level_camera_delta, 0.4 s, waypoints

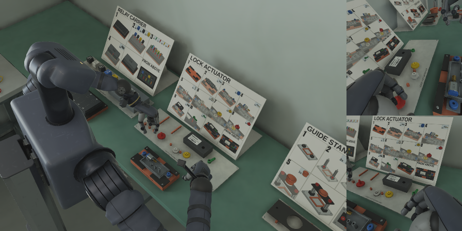R 49 1266 873, -47 81 36, 61 0 79, 14, tips 15 26 124, 15 67 125, 6 43 74, -10 40 66, -21 39 60. L -109 1312 1127, 3 93 -36, -100 6 5, 15, tips 15 -26 124, 15 -68 125, 6 -43 74, -10 -41 66, -22 -39 60. Camera 1388, 0 73 68, 100 1 0

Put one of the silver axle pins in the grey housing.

R500500500500500500501t500500500i500500500m500500500l500500500 L500501526495436496499t500500500i500500500m500500500r500500500l500500500
